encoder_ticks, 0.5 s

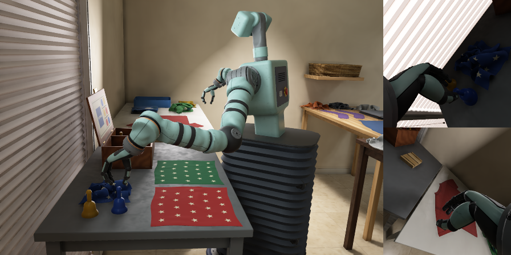R joints 23 80 -10 126 89 -75 48, 452 -309 188, 0 0 -100, 94 34 0, 23, tips 13 21 105, 18 57 105, 4 57 106. L joints -9 49 60 76 86 -90 -3, 248 745 98, 0 0 -100, -92 -39 0, 26, tips 13 -20 105, 18 -58 105, 4 -58 105. Torso joints 216. Base. Camera -344 1395 478, 46 -86 -24, -88 -48 3
2307,2960,1932,3477,3061,1190,2592,23,13,21,105,18,57,105,4,57,106,1940,2607,2731,2910,3029,1025,2016,26,13,-20,105,18,-58,105,4,-58,105,216,0,0,2048

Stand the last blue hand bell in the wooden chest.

2307,2960,1932,3477,3061,1190,2592,23,13,21,105,18,58,105,4,57,106,1952,2584,2720,2889,3004,1060,1976,26,13,-20,105,18,-59,106,4,-59,105,216,0,0,2048
